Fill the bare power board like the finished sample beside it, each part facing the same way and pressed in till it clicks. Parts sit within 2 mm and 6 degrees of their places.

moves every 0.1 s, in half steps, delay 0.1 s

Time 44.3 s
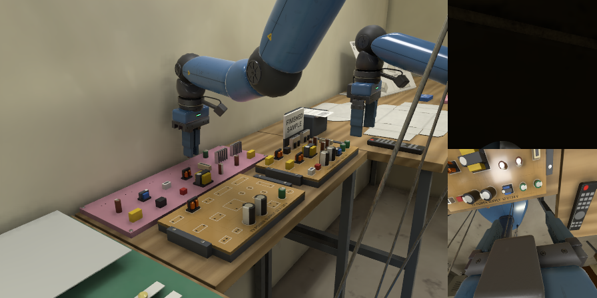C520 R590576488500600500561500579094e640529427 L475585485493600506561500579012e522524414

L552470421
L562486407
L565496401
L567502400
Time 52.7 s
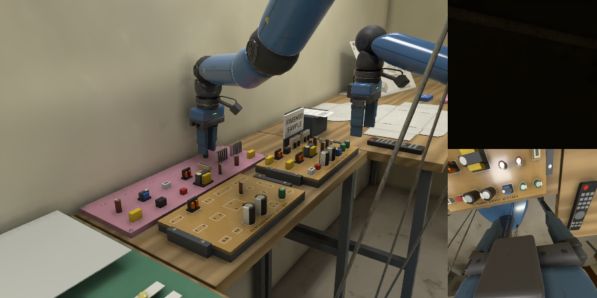C520 R590576488500600500561500579094e640529427 L484593501493600505561501579027e522515428

L502516500
L500508500
hold
L500500500
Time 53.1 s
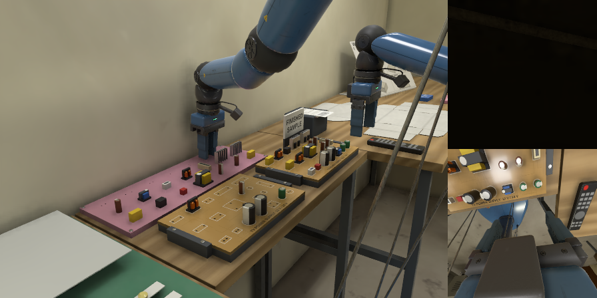C520 R590576488500600500561500579094e640529427 L484595501493600505561501579027e521514429

L500500500502500500485
hold
hold
hold
hold
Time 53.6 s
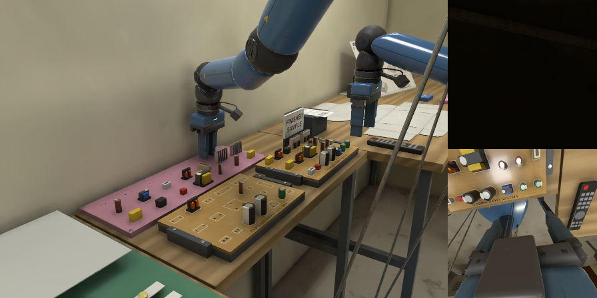C520 R590576488500600500561500579094e640529427 L484595501493600506561500579015e522515428

hold
L500500500498500500496
hold
hold
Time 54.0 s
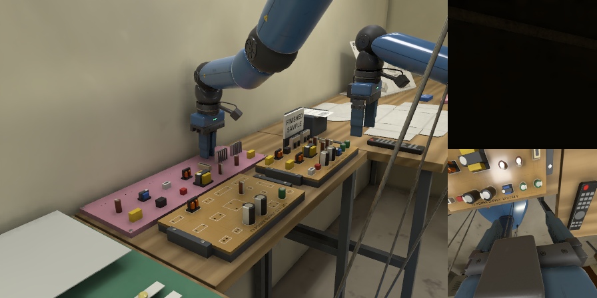C520 R590576488500600500561500579094e640529427 L484595501493600505561501579015e521514429

L500486500
L500468498502500500490
L508450491
L518442477
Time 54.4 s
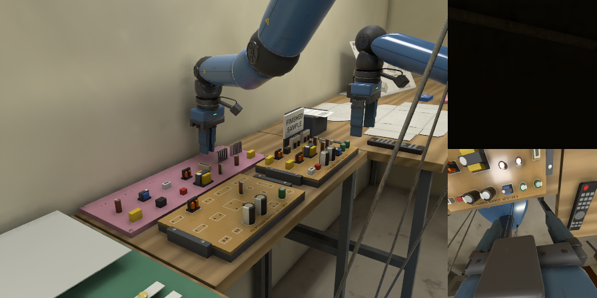C520 R590576488500600500561500579094e640529427 L484589500493600506561500579014e523517426

L536446453
L552456432
L564472417
L570490408498500498500
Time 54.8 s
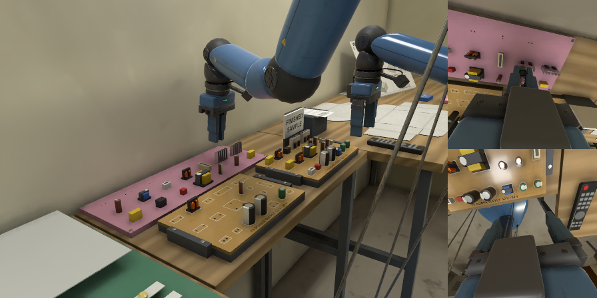C520 R590576488500600500561500579094e640529427 L495579487492600506561500579014e532529410

L573500405
L575502405
L575502405
L573502405
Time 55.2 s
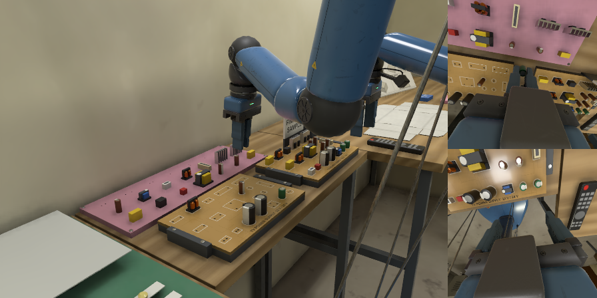C520 R590576488500600500561500579094e640529427 L511578466493600506561499579014e543537389

L573502403
L575502405
L570508410
L562518417
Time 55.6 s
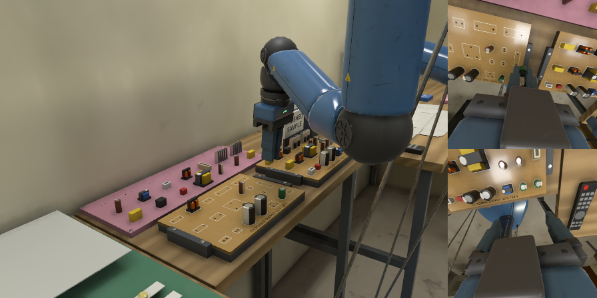C520 R590576488500600500561500579094e640529427 L527579445493600506561500579014e550538366

L546532441
L525544470
L510546489
L502540498
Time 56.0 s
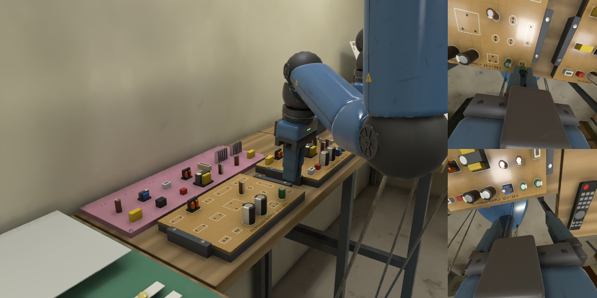C520 R590576488500600500561500579094e640529427 L534587436493600505561500579014e552536355

L500528500
L500514500
L500506498
L500504500
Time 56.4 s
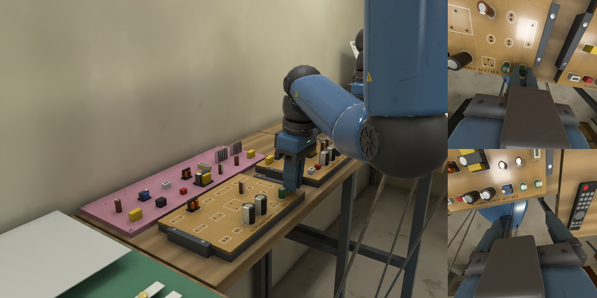C520 R590576488500600500561500579094e640529427 L534592436493600505561500579014e552536354

L498504500
hold
L500500500
hold
hold
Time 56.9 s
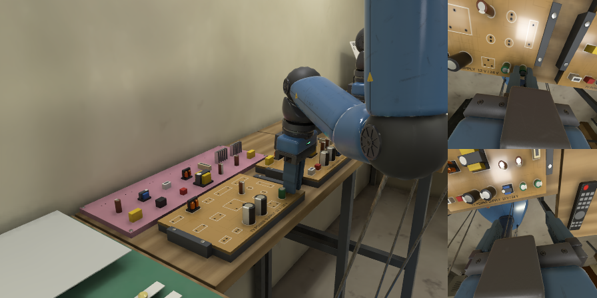C520 R590576488500600500561500579094e640529427 L534592436493600505561500579014e552536354

L500506500
L500514500
L500518500
L498520500
L498522500
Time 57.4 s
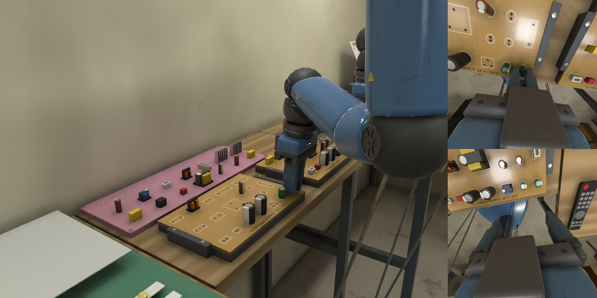C520 R591576488500600500561500579094e640529427 L534593436493600506561500579014e552536354

hold
hold
L500514500
L500508500
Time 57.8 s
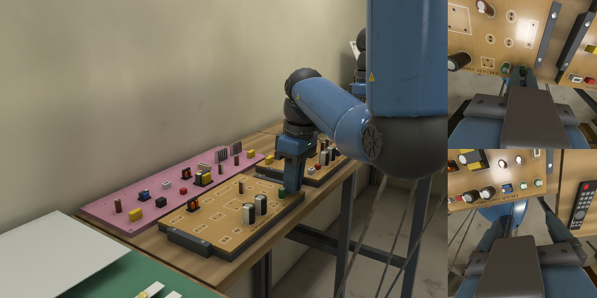C520 R591576488500600500561500579094e640529427 L534593436493600506561500579014e552536354

L500502500
L500500500498500500510
L500498500498500500509
hold
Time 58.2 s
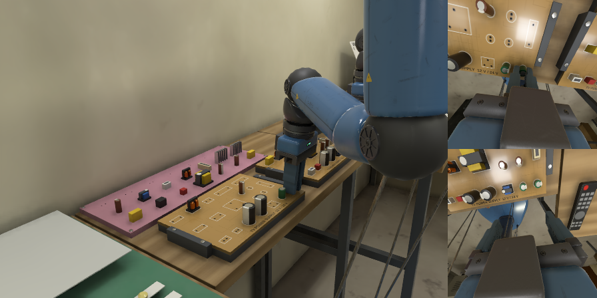C520 R590576488500600500561500579094e640529427 L534593436493600505561500579018e552536354

hold
L500498500
L500488500
L498474500
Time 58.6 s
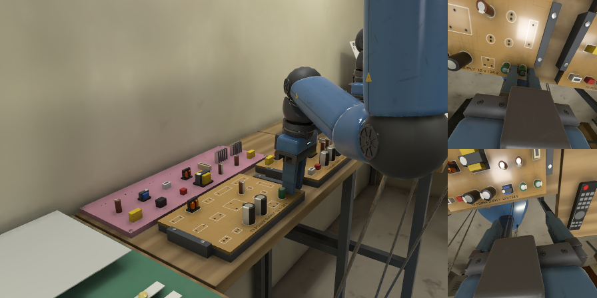C520 R590576488500600500561500579094e640529427 L534591436493600505561500579023e552536355

L486464498500492500500
L470460495500480500500
L437472491500464498500
L403490488498450498500
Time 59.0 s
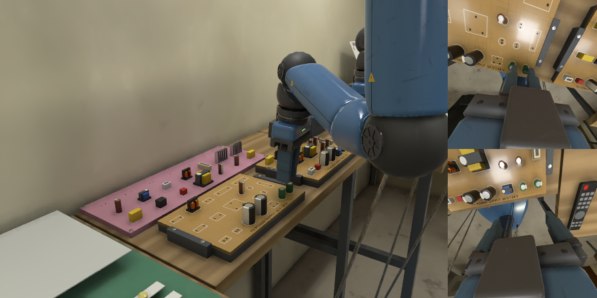C520 R590576488500600500561500579094e640529427 L526584435493600504548500588023e554537357

L383498486498446498500
L375500485498444498500
L375500483498444498500
L375500483498444498500
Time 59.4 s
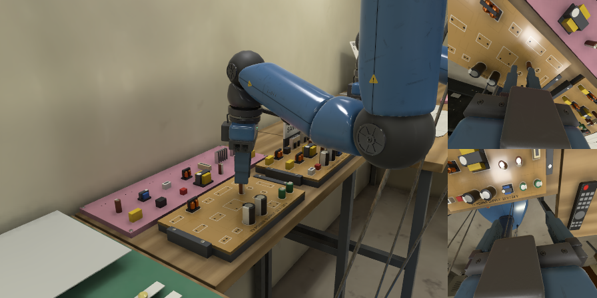C520 R590576488500600500561500579094e640529427 L500584431495600501507500600023e552538370

L375500485498444498500
L373500485500444498500
L373500485500444500500
L375500485500444500500
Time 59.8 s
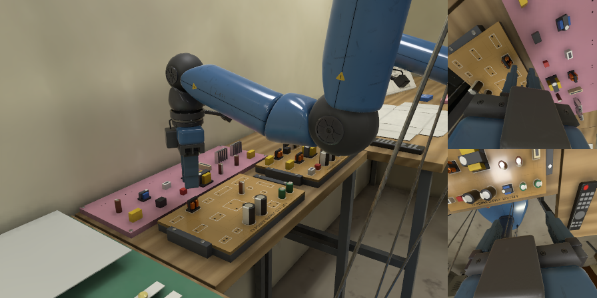C520 R590576488500600500561500579094e640529427 L472584428498600499465500594023e537537382

L375500485500444498500
L377500486500444498500
L396502489500448500500
L420506493502454500500
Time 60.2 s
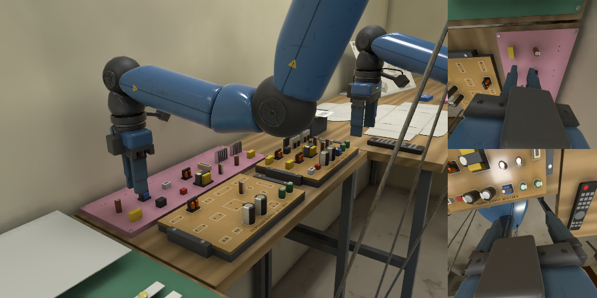C520 R590576488500600500561500579094e640529427 L446584425500600499430501571023e517531389

L454512494502472500500
L484514497500490502500
L500510502
L502502502
